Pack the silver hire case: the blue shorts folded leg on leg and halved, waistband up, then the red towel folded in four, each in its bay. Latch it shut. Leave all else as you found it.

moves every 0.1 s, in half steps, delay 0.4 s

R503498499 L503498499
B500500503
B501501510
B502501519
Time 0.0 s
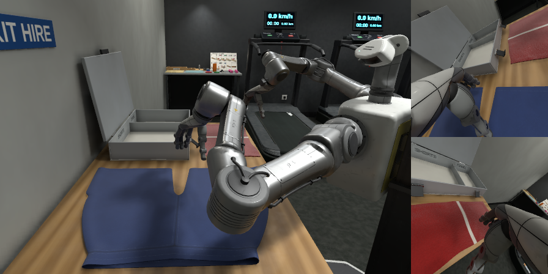C520 R557581552500600499437501578104t509490633i525612635m507613635r489613631e644534584 L492591459500600500563500422104t509510633i525388635m506387635r489387631e517572357

B503502529
B503503539
B504504547
B505504555
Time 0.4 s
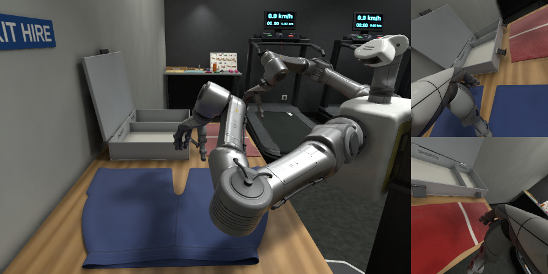C520 R555581550500600499436501576104t509490633i525612635m507613635r489613631e641534584 L492591456500600500564500424104t509510633i525388635m506387635r489387631e518572355

B506504562
B506505568
B506506572
B507506576
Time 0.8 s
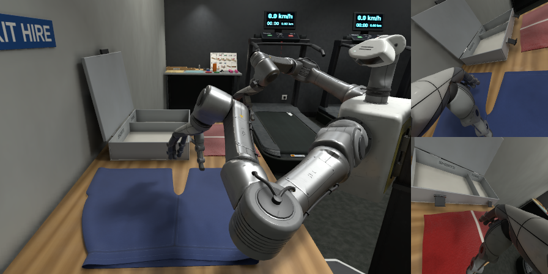C520 R540581537500600499426501568104t509490633i525612635m507613635r489613631e624534582 L489591437500600500574500432104t509510633i525388635m506387635r489387631e527573341

B507505579
B507506580
B507506579
B507506578
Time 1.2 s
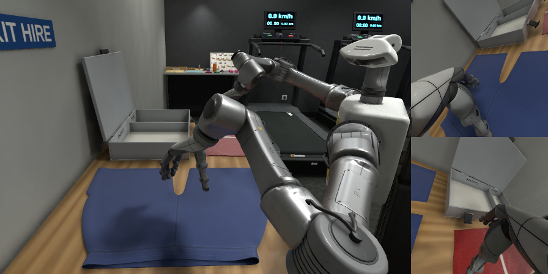C520 R519581513501600500414501551104t509490633i525612635m507613635r489613631e593534575 L491591404500600500586500449104t509510633i525388635m506387635r489387631e547573320

B506506575
B506505571
B506505566
B505504560
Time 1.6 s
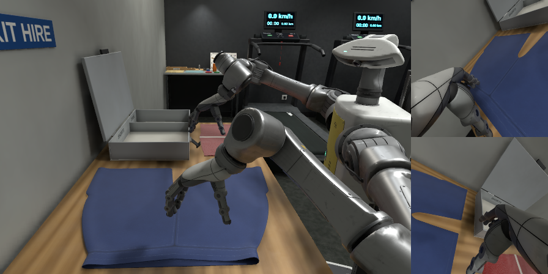C520 R502581481501600500404501528104t509490633i525612635m507613635r489613631e559534559 L501591368500600500596500472104t509510633i525388635m506387635r489387631e576573300

B505504553
B504503545
B503503536
B502502527
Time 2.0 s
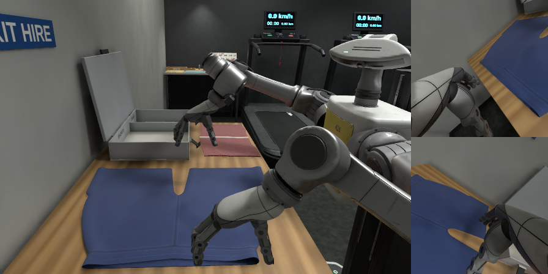C520 R494581450501600500400501507104t509490633i525612635m507613635r489613631e532534537 L517591340500600500600500493104t509510633i525388635m506387635r489387631e606573289

B502501517
B501500507
hold
hold
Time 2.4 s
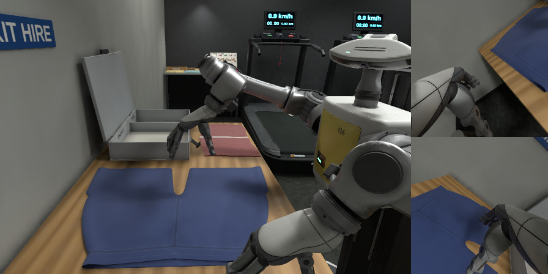C520 R492581430501600500400501494104t509490633i525612635m507613635r489613631e518534521 L529591324500600500600500506104t509510633i525388635m506387635r489387631e626573285

hold
hold
hold
hold
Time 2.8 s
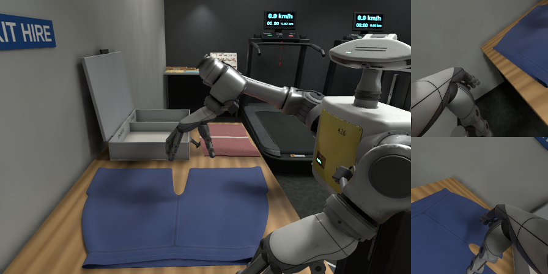C520 R492581428501600500400501492104t509490633i525612635m507613635r489613631e515534517 L531591322500600500600500508104t509510633i525388635m506387635r489387631e630572284

Le496504500
Le488520500
Le481536501
R499498502t500501500i500499500m500498500r500498500 L499498502t500498500i500502500m500502500r500502500e478532502
R486500508t501505501i500495501m500495500r500495500 L487498511t501495501i500505501m500505500r500505500e473506499
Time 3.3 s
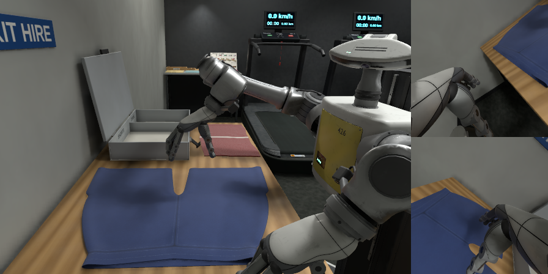C520 R492581427501600500400501492104t509490633i525612635m507613635r489613631e515534517 L531591322500600500600500508104t509510633i525388635m506387635r489387631e630572284

R470500517t501508500i500492500m500492500r500492500 L470494520t501492500i500508500m500508500r500508500
R453500526t502509500i500491500m500490500r500490500 L453494531t501491500i500509500m500510500r500510500
R441498531t502510500i500491500m500490500r500490500 L441494536t502490500i500509500m500510500r500510500
R436500533500502500500t502510500i500490500m500490500r500490500 L437494538t502490500i500509500m500511500r500510500e444434498
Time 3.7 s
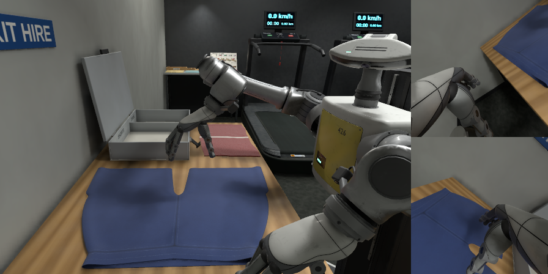C520 R492581427501600500400501492104t509491633i525611635m507611635r489612631e515534517 L531591322500600500600500508103t509508633i525390635m506389635r489388631e627579285

R439500532t502510500i500490500m500490500r500490500 L438496537501502503500t502490500i500510500m500511500r500510500e432468503
R440502530t502510500i500490500m500489500r500490500 L437496536t502490500i500511500m500511500r500511500e422502504
R440502530t501504500i500495500m500494500r500494500 L437496536t501496500i500505500m500502500r500506500
R439502532499502502500t500509500i500495500r500495500 L436496537t500491500i500504500m500502500r500506500
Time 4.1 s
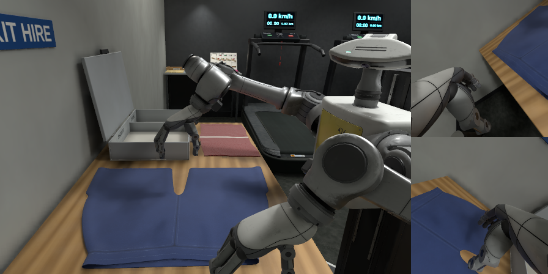C520 R480581433501600500400501493079t511503634i525599636m506599635r489599631e516536521 L520591329501600500600499507079t511496634i525401636m506401635r489401631e618567283

R439502532t500499500i500499500m500499500r500499500 L435496539t500501500i500501500m500502500r500501500
R440504530t500502500i500496500m500496500r500497500 L435496539499502502500t500498500i500504500m500505500r500503500
R441504531t500504500m500498500 L436496537t500495500m500501500
R441504531498502503500t501518498i499491499m500496499 L437496538t501481498i499510499m500504499
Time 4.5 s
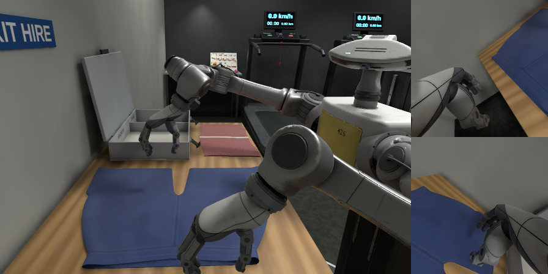C520 R466582439501600500400501493058t513513634i525588636m506588635r489588631e516539525 L505590336501600500600499507059t513486634i525412636m506411635r489412631e601564285

R441506531t500501500i500499500m500499500 L437498538t500499500i500501500m500502500
R443508532501502503500m500499500 L437498536501502503500
R444508531i501504500 L435498535
R442510530 L437502536
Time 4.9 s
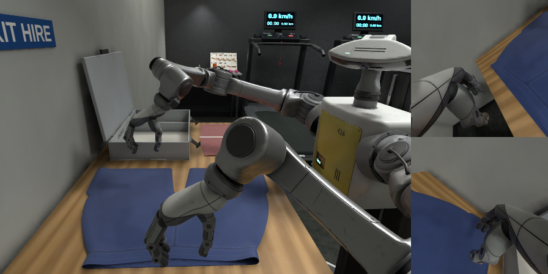C520 R452583446501600500400501494049t513519634i525583636m506585635r489585631e516541526 L491590344501600500600499506049t513481634i525416636m506414635r489415631e581572290

R444514531 L437508536
R447522530 L438514534
R448526528 L439518532
R449530529 L439522532
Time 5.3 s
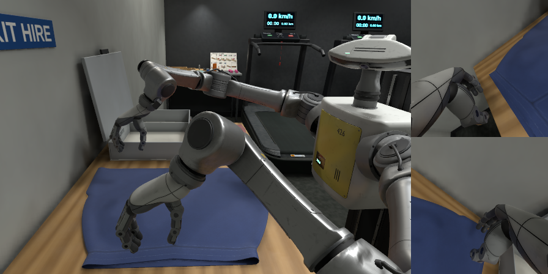C520 R439585452501600500400501495049t513518634i525583635m506584635r489585631e515544525 L476590352501600500600499505048t513481634i525417636m506416635r489416631e565576299

R450534527 L440524530
R450536527 L442528530
R454536525 L442530530
R460536523 L446532527
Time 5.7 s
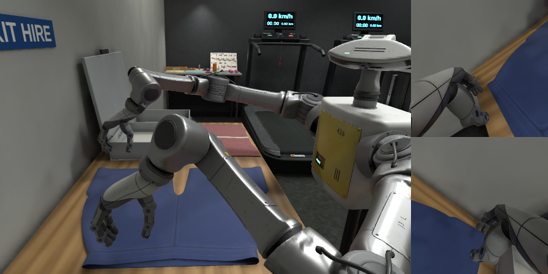C520 R428590458501600500400501495050t513518634i525584635m506584635r489585631e513548522 L463593358501600500600499505049t513482634i525417636m506416635r489416631e552578308

R463536521 L452528524
R471526516 L463522516
R481516510 L475514511
R494508503 L490506506
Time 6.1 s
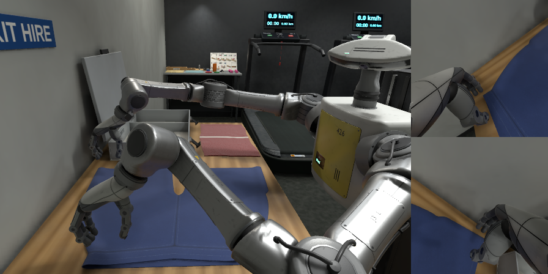C520 R415599465501600500400501495050t513518634i525584635m506584635r489585631e512553517 L448600365501600500600499505049t513482634i525417636m506416635r489416631e543581318

hold
hold
R503498502500500500500
R503498502
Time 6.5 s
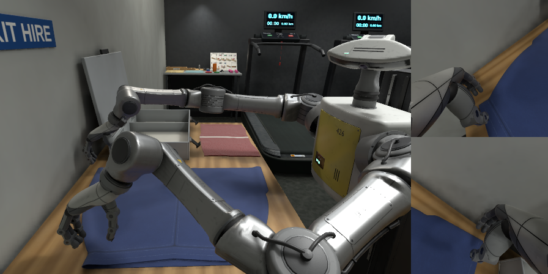C520 R409605468500600500400500495050t513518634i525584635m506584635r489585631e510557512 L441605369501600500600499505049t513482634i525417636m506416635r489416631e538583325

hold
hold
hold
R504496500 L503496499
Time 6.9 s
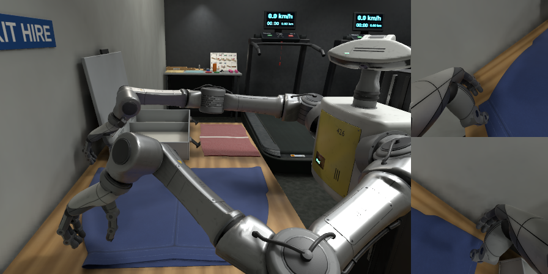C520 R408605468500600500400500495050t513518634i525584635m506584635r489585631e510558512 L440605369500600500600500505049t513482634i525417636m506416635r489416631e538583325

R507496499 L504496500
L504496500
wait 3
R503502502 L502504501
R503510502 L504510500
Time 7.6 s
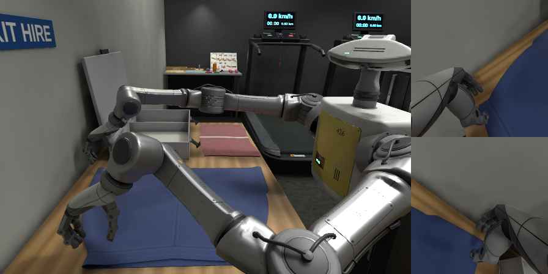C520 R409605468500600500400500495050t513518634i525584635m506584635r489585631e510557512 L441605369500600500600500505049t513482634i525417636m506416635r489416631e538583325

R502516501 L504516500
R503520499 L504520500
R503524499 L505524498
R503524499 L505524498
R502520501 L504522500
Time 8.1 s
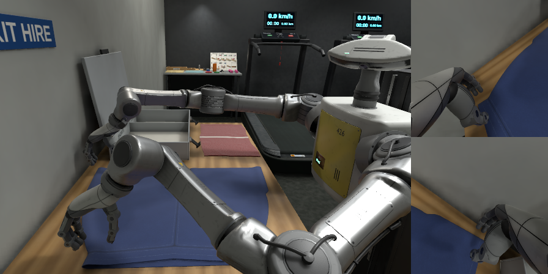C520 R409607468500600500400500495050t513518634i525584635m506584635r489585631e510558512 L441606369500600500600500505049t513482634i525417636m506416635r489416631e538584325

R502518501 L506520501e502506501
R503514499 L504514500
R503508499 L503508499
R504504500
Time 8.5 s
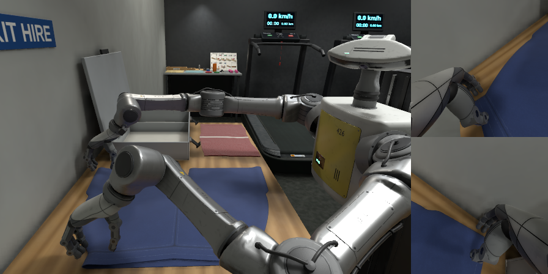C520 R409612467500600500400500495050t513518634i525584635m506584635r489585631e510561512 L441612368500600500600500505049t513482634i525417636m506416635r489416631e539587324

hold
hold
hold
R503498499 L502500501
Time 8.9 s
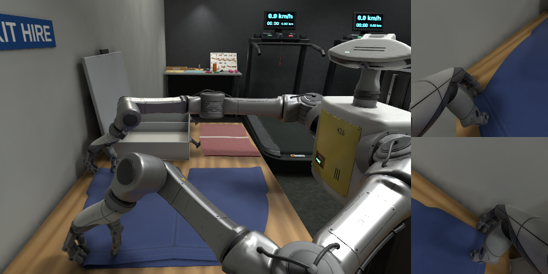C520 R408615467500600500400500495050t513518634i525584635m506584635r489585631e510562511 L442615368500600500600500505049t513482634i525417636m506416635r489416631e540588323

R502500501
R502504501 L503502502
R504504500
R504504500 L502502501
R503504502
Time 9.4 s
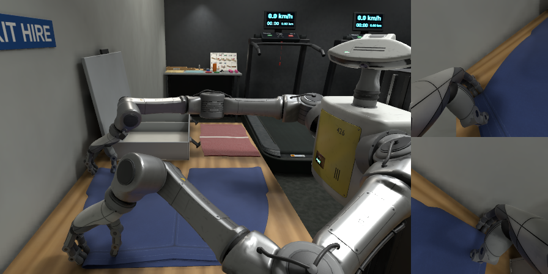C520 R409615467500600500400500495050t513518634i525584635m506584635r489585631e510563512 L442615368500600500600500505049t513482634i525417636m506416635r489416631e541588323

R503506502 L502502501
R503508502 L502502501
L502502501
hold
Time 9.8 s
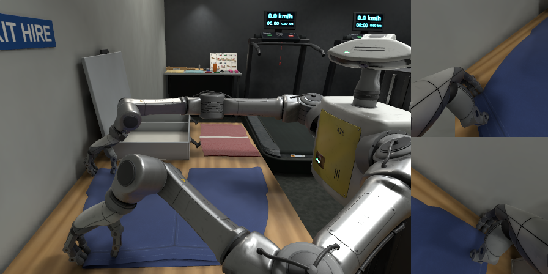C520 R408616467500600500400500495050t513518634i525584635m506584635r489585631e510563512 L442616368500600500600500505049t513482634i525417636m506416635r489416631e541589324

Lt500501500
hold
hold
Rt500499501m500500501 L502502501
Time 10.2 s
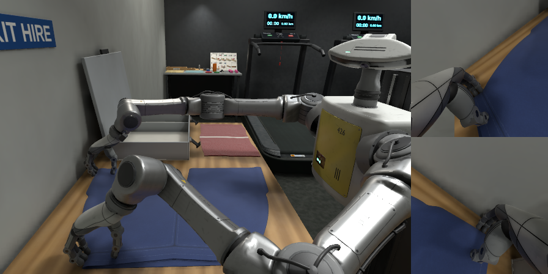C520 R409617467500600500400500495049t513518634i525584635m506584635r489585631e510563511 L442616368500600500600500505049t513481634i525417636m506416635r489416631e541589324

hold
L502504501
Lt500502501
R503506502
L500506500
hold
Lm500499500
Lt500502500
Rt500498500m501500499
hold
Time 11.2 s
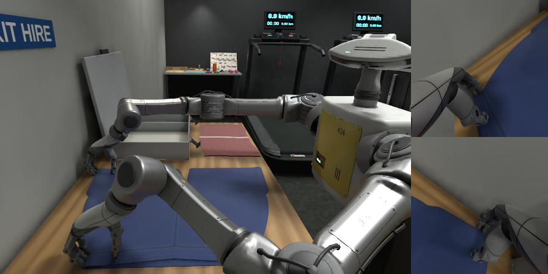C520 R409616467500600500400500495049t513519634i525584635m506584636r489585631e510563511 L442617368500600500600500505049t513482634i525417636m506417635r489416631e541589324

Rt501503500i500497500m500496500r500496500 Lt500497500i500504500m500504500r500503500
R502508501t501505500i500495500r500495500 Lt501495500i500505500m500505500r500505500
Rm499495500r500495500 Li500505500m500505500r500505500
R502506501t501505500i500496500m500495500r500495500 Li500506500m500505500r500505500
Rt501505500i500496500m500495500r500495500 Lt501495500i500506500m500505500r500505500
Rt501505500i500496500m500495500r500495500 Li500506500m500505500r500505500
R501508503499500502500t501506500i500496500m500495500r500495500 Lt501494500i500506500m500505500r500505500
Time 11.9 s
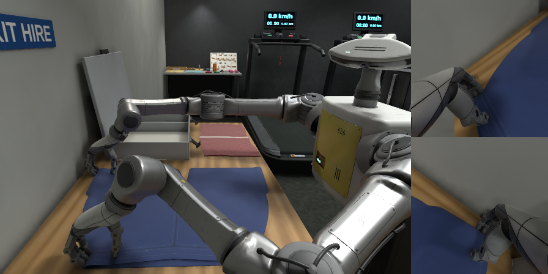C520 R409617467500600500400500495045t513519634i525581635m507581635r489581631e510563511 L442617368500600500600500505045t513481634i525420636m506419635r489418631e540589324

Rt501506500i500496500m500495500r500495500 Lt500497500i500506500m500505500r500505500
R501506503t500502499i500496500m500495500r500495500 Lt500498500i500507500m500505500r500505500
Ri500496500m500495500r500495500 L500506500i500507500m500505500r500505500
Ri500496500m500495500r500495500 Li500507500m500505500r500505500
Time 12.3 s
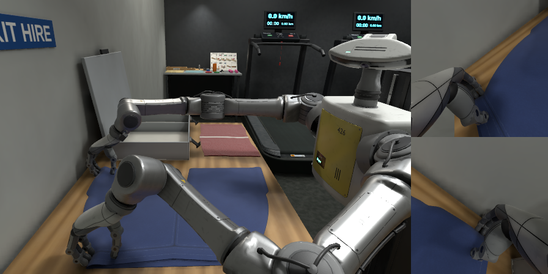C520 R409616467500600500400500495038t514521635i525576635m507575635r489575631e510563511 L442617368500600500600500505038t513480634i525427636m506425635r489425631e541589324

R501506503i500496500m500495500r500495500 Li500508499m500506499r500505500
Rt500502500i500495500m500495500r500495500 Li500508499m500506499r500505500
Ri500495500m500495500r500495500 L502504501i500507499m500505500r500505500
Ri500495500m500495500r500495500 Li500506499m500504500r500505500
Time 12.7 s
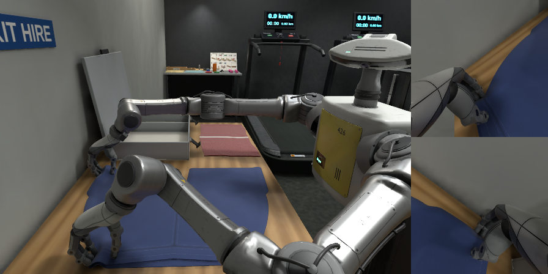C520 R409617467500600500400500495032t514521634i525571635m507569635r489568631e510564511 L442617368500600500600500505032t513480635i525434636m506431636r489432631e540589324

R503508504i500495500m500495500r500495500 L500506500i500506499m500504500r500505500
Ri500495500m500495500r500494500 Lm500505500r500505500
R503506504i500495500m500495500r500494500 Lm500504500r500506500
Ri500494500m500495500r500494500 Li499502499m500505500r500506500
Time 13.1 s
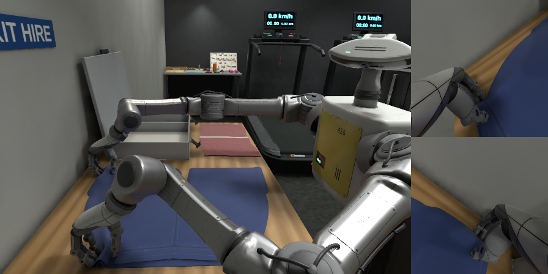C520 R409617467500600500400500495027t514521634i525565635m507563635r489562632e510564511 L442617368500600500600500505023t513480635i525443636m506438635r489438631e540589324

Ri500494500m500495500 Lm500505500
Ri499494499m500496500 Lt501491500i499499501m500500499
Rt501512499i499495498m500498499 Lt502478496i498506498m500502498
R501508503t503525495i497490496m499495497 Lt504465491i496514494m499506496
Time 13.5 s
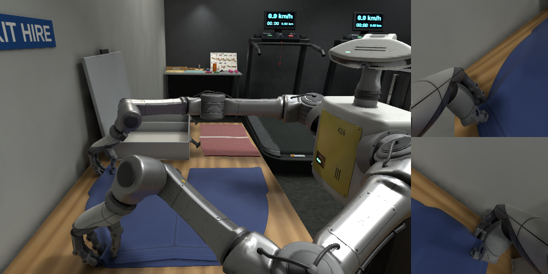C520 R409617467500600500400500495020t514521634i525559636m507556635r489555632e510564511 L442617368500600500600500505018t513480635i526448635m506444635r489445632e540589324

Rt504536489i496485493m499492495 Lt504462486i495518491m499510496
R502506501t504533488i496485493m499491496 Lt504467487m499510496
Rt503531488i496485492 Lt504467487m500510496
R503506504t503531488 Lt504467487m500510496
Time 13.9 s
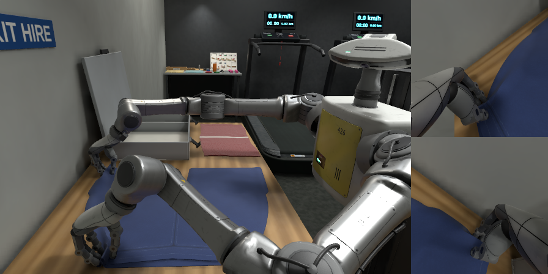C520 R409617467500600500400500495012t514523634i525552635m507551635r489551632e510564511 L442617368500600500600499505011t514474634i524448635m506447634r489449632e540589324

Rt504532487 Lt504466487
Rt504532487r500501500 L503506499t504466486
Rt504532487 Lt504466486
Rt504532487 Lt504466486
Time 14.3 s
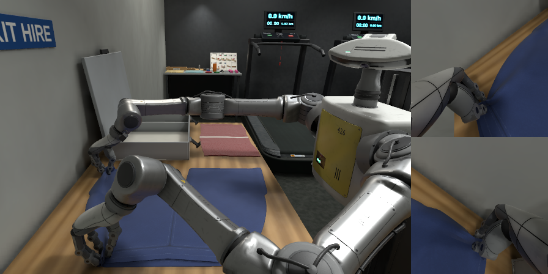C520 R409617467500600500400500495000t516533633i524548633m504549634r489551632e510564511 L442617368500600500600500505001t516467633i525450634m505449634r489449632e541589324

Rt504532487 Lt504466486
Rt504532487 Lt504466486
Rt504532487 Lt504466486
Rt504532487 Lt504466486
Rt504532487 Lt504466486
Rt504532487 Lt504466486
R501506503t504532487 L501504498t504466486
Rt504532487 Lt504466486
Rt504532487 Lt504466486
Rt504532487 L503506499t504466486
Rt504532487 Lt504466486
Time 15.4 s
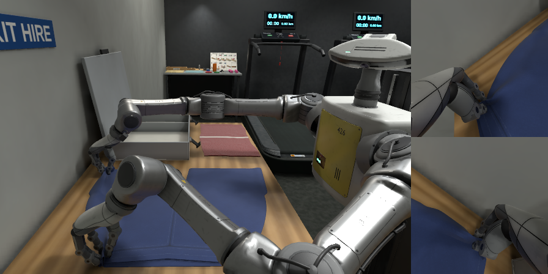C520 R409617467500600499400500495000t516534633i524548634m504549635r489551631e510564511 L442617368500600500600500505001t516467634i525450634m503450635r489449631e541589324

Rt504532487 Lt504466486
Rt504532487 Lt504466486
Rt504532487 Lt504466486
Rt504532487 Lt504466486
Rt504532487 Lt504466486
Rt504532487 Lt504466486
Rt504532487 Lt504466486
Rt504532487 Lt504466486
Rt504532487 Lt504466486
R503500504t504532487 L503500499t504466486
R505488503t504532487 L503492499t504466486
R508474502t504532487 L504480500t504466486
R512458502t503531487 L508468502t504466486
R517448503t503531487 L511464501t504466486
R519450504502500501500t503531487 L512468502499500502500t504466486
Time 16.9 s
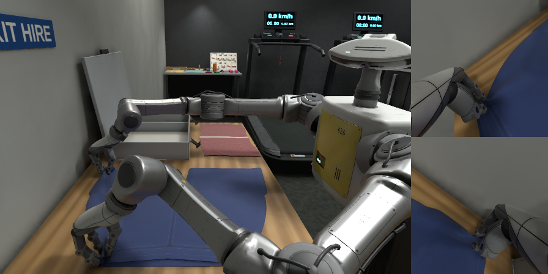C520 R409616467500600500400500495000t516534633i524549634m504549635r489551631e510563511 L442617368500600500600500505001t516467634i525450634m503450635r489450631e541589324

R520454502t503531487 L512474502t504466486
R521454503499500502500t503531487 L511478501499500502500t504466486
R527454501499500502500t503531487 L512478502499500502500t504466486
R529454502501500503500t503531487 L514480503499500502500t504466486
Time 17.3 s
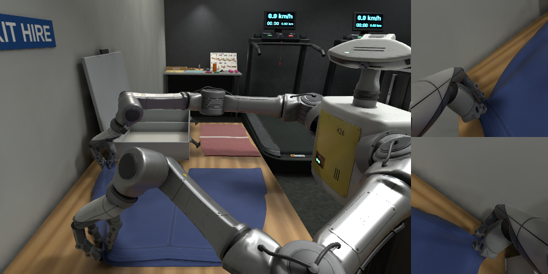C520 R410609467500600500400500495000t516535633i524549634m504549635r489551631e511559515 L443611368500600500600500505001t516467634i525450634m503450635r489450631e540587323

R529456502t503531487 L513482501501500503500t504466486
R530458500499500502500t503531487 L513482501501500503500t504466486
R531460501t503531487 L515484502499500502500t504466486
R533460502499500502500t503531487 L517484503499500502500t504466486
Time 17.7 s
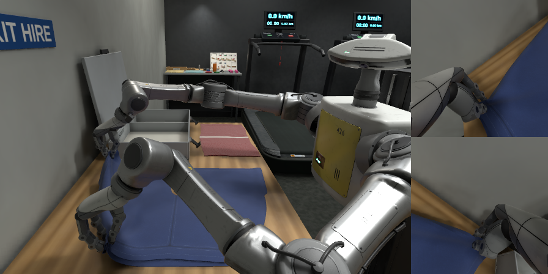C520 R414600468498600500400498495000t516535633i524549634m504549635r489551631e512553520 L445607369498600499600502505001t516466634i525450634m503450635r489450631e541585322

R533458502t503531487 L515484502501500503500t504466486
R533460502499500502500t503531487 L515482502501500503500t504466486
R534462501t503531487 L515482502499500502500t504466486
R536464502502500501500t503531487 L514482503499500502500t504466486
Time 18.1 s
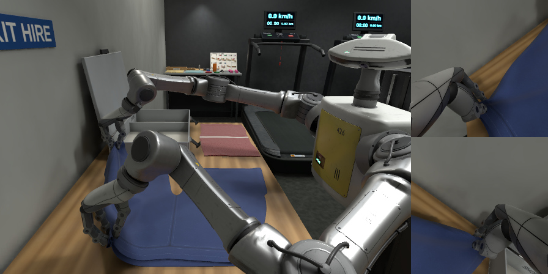C520 R421590468496600500400496495000t516535633i524549634m504549635r489551631e514548526 L448603369496600499600504505001t516466634i525449635m503450635r489450631e542584320

R538464501502500501500t503531487 L514484503t504466486
R540466502499500502500t503531487 L515484502501500503500t504466486
R540466502t503531487 L517484503t504466486
R540468502499500502500t503531487 L517486503499500502500t504466486
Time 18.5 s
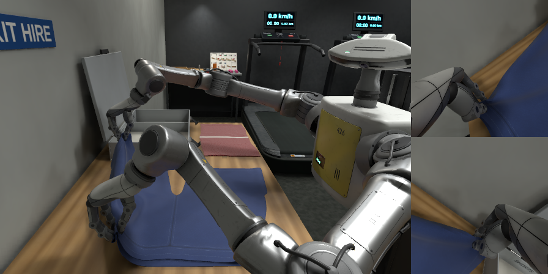C520 R428582468494600500400494495000t516536633i524549634m504549635r489551631e517543532 L451600369494600499600506505001t516466634i525449635m503450635r489450631e543584318

R540468502t503531487 L515486502499500502500t504466486
R542470503500500500500t503531487 L515486502t504466486
R542472503500500500500t503531487 L515486502501500503500t504466486
R540474502502500501500t503531487 L515488502t504466486
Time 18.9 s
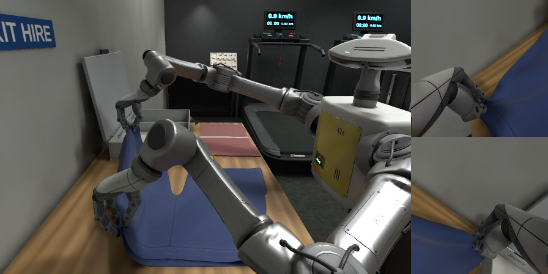C520 R436574468492600500400492495000t516536633i525550634m504549635r489551631e520539537 L454596370493600499600507505000t516466634i525449635m503450635r489450631e544583317

R533478502t503531487 L513490501t504466486
R525486500500500500500t503531487 L511492501t504466486
R515492502t503531487 Lt504466486
Rt503531487 L502498501499500502500t504466486
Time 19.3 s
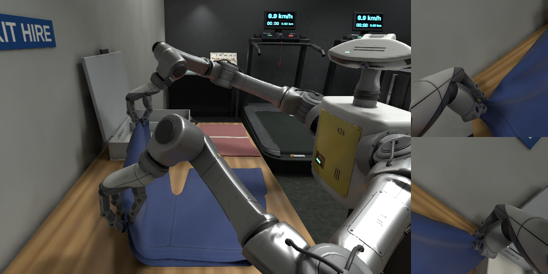C520 R445568468491600500401491496000t516536633i525550634m504549635r489551631e524535541 L457594370491600499599509505000t516466634i525449635m503450635r489450631e546582315

Rt503531487 Lt504466486
R503498499t503531487 Lt504466486
Rt503531487 Lt504466486
Rt503531487 Lt504466486
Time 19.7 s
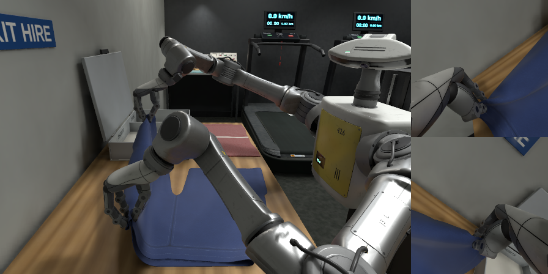C520 R450565469490599500401490496000t516536633i525550634m504549635r489551631e526533543 L458593370490600499599510505000t516466634i525449635m503450635r489450631e546582315

Rt503531487 Lt504466486
Rt503531487 Lt504466486
Rt503531487 Lt504466486
Rt503531487 Lt504466486
